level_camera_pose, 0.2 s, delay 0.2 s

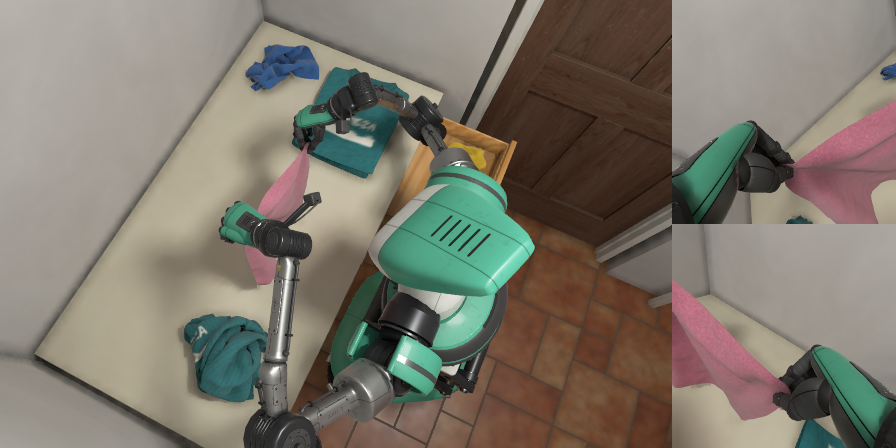R -56 1062 603, -13 95 -29, -96 -5 27, 0, tips 16 40 124, 22 49 125, 3 48 126, -13 47 121, -27 49 109. L -176 975 362, -17 98 11, 79 20 -57, 0, tips 14 -43 124, 22 -52 126, 4 -46 125, -12 -47 122, -28 -49 109. Base. Camera 2187, 2 93 35, 100 -2 0
R486765401487595471404495527000t500500500i500500500m500500500r500500500l500500500 L456744340483598511579520443000t500500500i500500500m500500500r500500500l500500500 B500500500

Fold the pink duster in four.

R496759398494600496403495524000t504538479i496477488m502488493 L465756334494600503582507443000t506464479i497524488m501509495r500499500
